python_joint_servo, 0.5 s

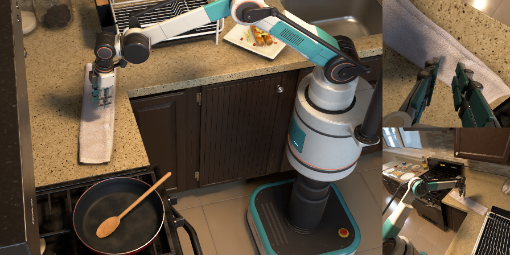R joints 12 54 114 0 80 -26, 849 -170 1025, 17 -3 -99, -24 97 -7, 30. Torso joints 182. Camera 892 1272 2446, -17 -65 -74, -97 25 1
arm.servo_j([0.208, 0.950, 1.987, 0.008, 1.399, -0.453])
arm.gripper.move(0.030)
torso.move(0.182)

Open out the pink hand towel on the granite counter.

arm.servo_j([0.064, 0.994, 2.024, 0.072, 1.413, -0.538])
